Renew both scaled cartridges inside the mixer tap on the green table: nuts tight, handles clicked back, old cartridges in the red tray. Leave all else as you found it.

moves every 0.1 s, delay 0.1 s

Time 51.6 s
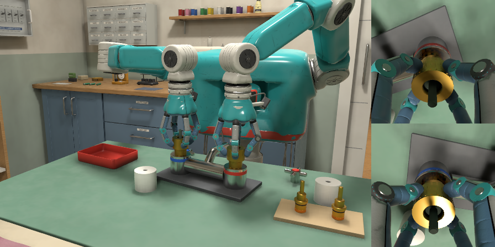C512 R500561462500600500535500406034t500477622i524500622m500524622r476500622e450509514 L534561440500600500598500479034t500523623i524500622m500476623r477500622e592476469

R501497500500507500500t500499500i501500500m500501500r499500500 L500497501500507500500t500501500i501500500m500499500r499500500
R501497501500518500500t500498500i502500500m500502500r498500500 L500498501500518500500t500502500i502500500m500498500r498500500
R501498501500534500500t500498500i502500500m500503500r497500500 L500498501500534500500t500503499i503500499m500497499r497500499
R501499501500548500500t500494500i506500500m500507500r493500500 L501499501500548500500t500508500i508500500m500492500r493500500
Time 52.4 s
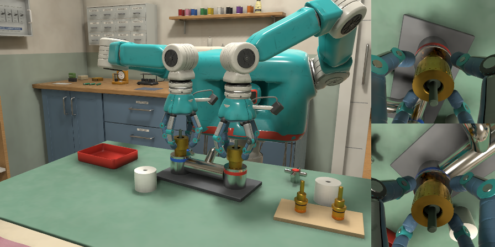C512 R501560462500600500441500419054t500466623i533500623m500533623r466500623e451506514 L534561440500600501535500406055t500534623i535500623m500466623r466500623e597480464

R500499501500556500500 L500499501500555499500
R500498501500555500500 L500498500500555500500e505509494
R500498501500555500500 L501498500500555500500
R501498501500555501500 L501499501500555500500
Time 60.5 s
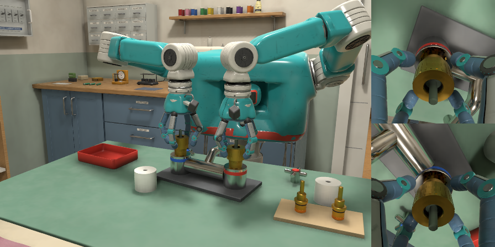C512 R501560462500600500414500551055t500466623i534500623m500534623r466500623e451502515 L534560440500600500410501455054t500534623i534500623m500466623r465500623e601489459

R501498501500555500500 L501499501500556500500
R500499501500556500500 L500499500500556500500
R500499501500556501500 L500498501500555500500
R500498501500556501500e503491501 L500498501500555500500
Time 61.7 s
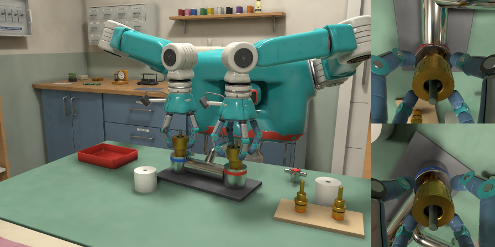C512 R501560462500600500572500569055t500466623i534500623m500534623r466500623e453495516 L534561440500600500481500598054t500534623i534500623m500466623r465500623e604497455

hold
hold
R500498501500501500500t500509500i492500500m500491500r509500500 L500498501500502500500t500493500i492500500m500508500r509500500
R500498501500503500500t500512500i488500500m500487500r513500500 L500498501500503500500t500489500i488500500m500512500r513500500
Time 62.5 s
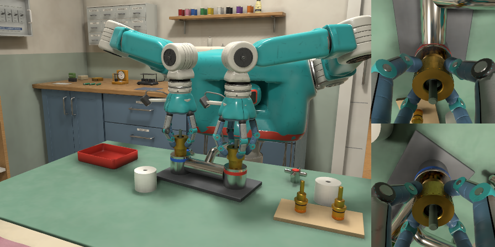C512 R501560462500600500572499570036t500475624i525500623m500525624r475500624e453495516 L534560440500600500481500598036t500525623i525500623m500476623r476500623e604497455

R501494501499466500500t500525485i466500478m500465476r535500476 L500494501500466500500t500471481i460500470m500539471r539500470
R501493501499452500500m500465476r535500476 L500493501499452500500t500469479i459500467m500540468r541500467
R501493501499446500500t500527483i464500474m500462472r538500472 L500493501499446501500i458500467m500541467r541500466e498487505
R501493501499445499500t500528482i463500473m500461471r539500471 L501493500499444501500
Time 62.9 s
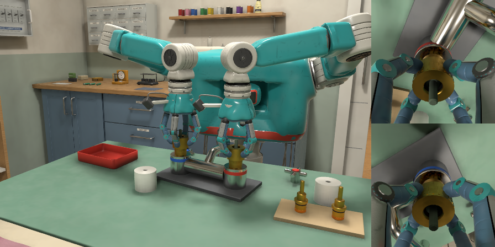C512 R501560462500600501524500597034t500477622i524500622m500524623r476500623e453497515 L534561440501600501432500573034t500524622i524500622m500477622r477500622e603496455

R501493501500444499500e499502500 L501493500499444501500r542500466
R501493501500444500500 L500493500499444500500
R501493501499444500500 L500493500499444500500
R501494501499444499500 L501493500499444501500
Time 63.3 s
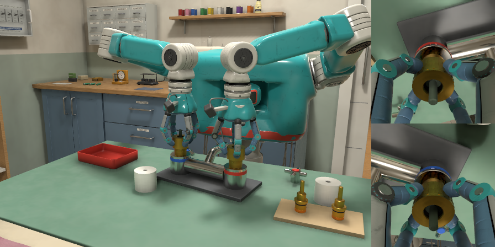C512 R501560462500600501444499583034t500477622i524500622m500524623r476500623e452500515 L534561440501600501400501498034t500524622i524500622m500477622r477500622e602491457

R501494501499444499500 L501493500499444501500
R501494501500444499500i462500473m500461470 L501493500499444501500e495487507
R501494501500444500500 L501493500499444500500e494485509
R501494501499444500500 L501493500499444500500
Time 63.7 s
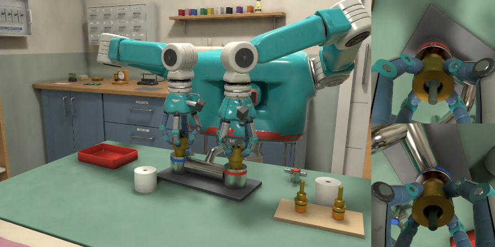C512 R501560462500600501401500513034t500477622i523500622m500524623r476500623e451503515 L534560440500600501435501424034t500524622i524500622m500477622r477500622e601487459

R501494501499444499500 L501493500499444500500
R501494501500444499500r539500470 L501493500499444501500
R501494501500444500500i462500472 L501493500499444501500
R501494501500444500500t500529482m500461470 L501494500499444500500
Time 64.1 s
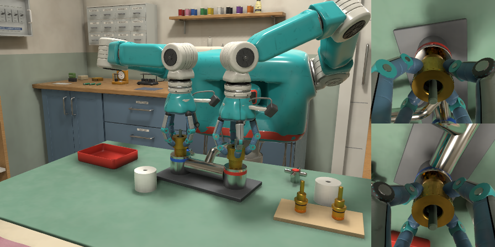C512 R501560462500600500424500435034t500477622i523500622m500524623r476500623e451506514 L534560440500600501512501401034t500524622i524500622m500477622r477500622e599483462

R500497502500445500500t500529481i462500471m500460469r540500469e501501499 L501494501499444500500
R500501501501444500500i461500470m500459468 L500499501500444500500e489490511
R500500501500445500500 L500499501500445500500
R501498502500449500500 L500497501500450500500
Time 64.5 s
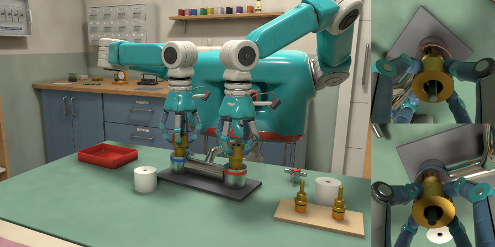C512 R500558462500600500497500400034t500477622i523500622m500524623r476500622e451507514 L534559440500600500582500443034t500524622i524500622m500477622r477500622e596478467

R501499502500469500500t500530480m500459467r541500468 L501498502500469500500
R501499500500489500500
hold
hold
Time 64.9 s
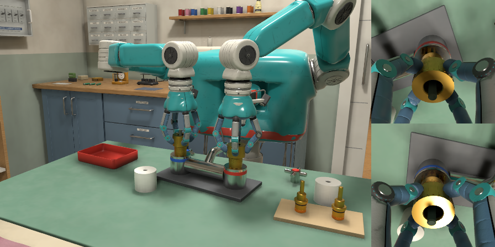C512 R501559462500600500535500406034t500477622i523500622m500524623r476500622e450508514 L534559440500600500598500478034t500524622i524500622m500477622r477500622e593476469

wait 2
R500484501t500527483i463500474m500462471r538500472 L500484501t500472483i462500472m500538472r538500472
R500470502t500525485i466500477m499464475r536500475 L501470501t500475485i464500476m500536476r536500476
R499464504t500523487i468500480m499466478r534500478 L503463503t500476486i466501478m500534478r534501478
R496466507t500522488i469500481m499467479r532500480 L505466507t500477488i468501480m500532480r532501480
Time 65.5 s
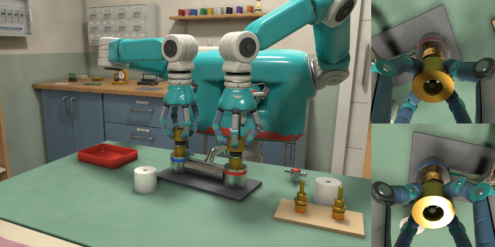C512 R501553462500600500534500406034t500477622i524500622m500524623r476500622e451505514 L534553440500600500597500478034t500524622i524500622m500477622r477500622e594473471

R489475513i470500482m499468480 L511475513500502500500t500478488i469501481m500531481r531501481
R483485521t500521489i471500483m499469481r531500481 L519485521500504500500t500479489i470501482m500530482r530501482
R477493529r530500482 L526493528500504500500m500529483
R473500534i472500484m499470482 L530500533500505500500t500480489i471501483r529501483
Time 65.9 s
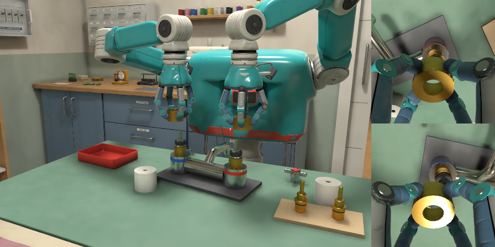C512 R496543467500600500534500406034t500476622i524500622m500524623r476500623e447500519 L539543445500600500597500475034t500524622i524500622m500477622r477500622e601465474

R473512533501501500500t500520490m499470482 L530511532500506500500i471501483r529501483
R478523528m499470482r529500483 L526521528500507500500
R485533519m499470482 L519532519500507500500t500480490i471501484m500528484r528501484
R491540512500501500500m499471482 L511541512500506500500
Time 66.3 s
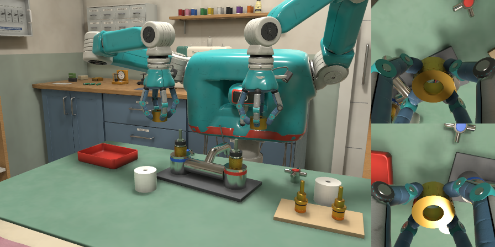C512 R485548481500600500534500406034t500476622i524500622m500524623r476500623e434503531 L551548458500600500594500466034t500524622i524500622m500477622r477500622e611459478

R496545506e493520504 L506547506501505499500
R499547502e496521500 L502547502500505499500e489511490
R501542501e498521498 L501542500500504500500e479519489
R501535502 L500535501500503500500
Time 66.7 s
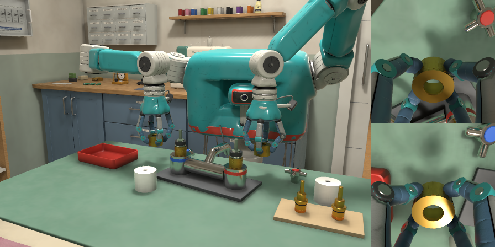C512 R483568484500600500533500405034t500476622i524500622m500524622r476500623e430512534 L554568461500600500591500459034t500524622i524500622m500477622r477500622e606465473

R500522501 L500523501500502500500
R500513501 L500514501
R501504501 L500505500
R501500501
